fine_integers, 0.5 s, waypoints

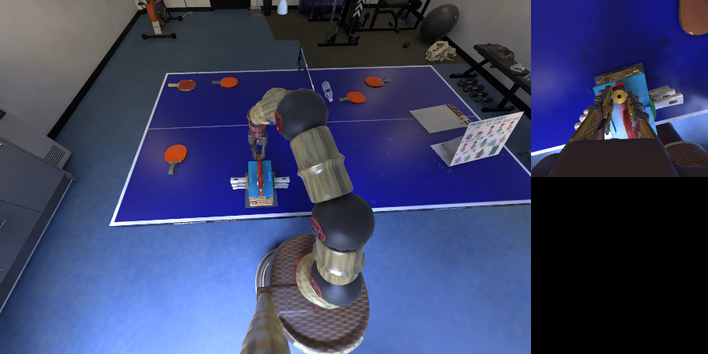R 643 195 229, 0 -1 -100, -24 -97 1, 25. Base. Head -3 60. Camera 46 191 1038, 49 -3 -87, -5 -100 0
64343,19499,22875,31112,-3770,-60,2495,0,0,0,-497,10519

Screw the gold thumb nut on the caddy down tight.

64355,19476,22882,30840,-5522,-83,1537,20,4,0,-499,10521
